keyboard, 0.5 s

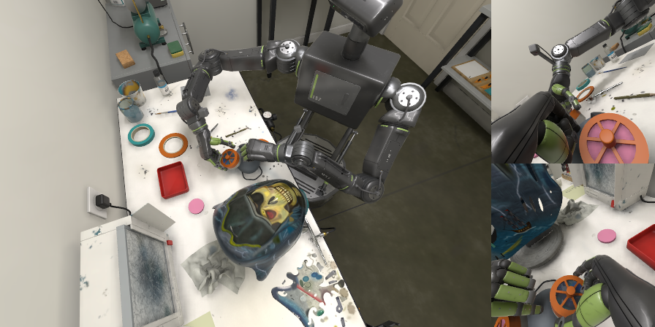R -102 716 406, 77 63 -8, -33 29 -90, 51, tips 16 1 125, 15 91 126, 6 44 75, -10 40 66, -21 39 59. L -31 715 418, -51 85 14, 82 53 -24, 0, tips 21 -45 81, 17 -50 125, 6 -43 74, -10 -41 66, -22 -39 59. Base. Camera 786, -4 88 47, 100 5 0

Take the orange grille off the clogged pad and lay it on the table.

R> d1 x3 thumb 0 -1 0 index -1 1 0 L> a1 f1 index 0 3 0
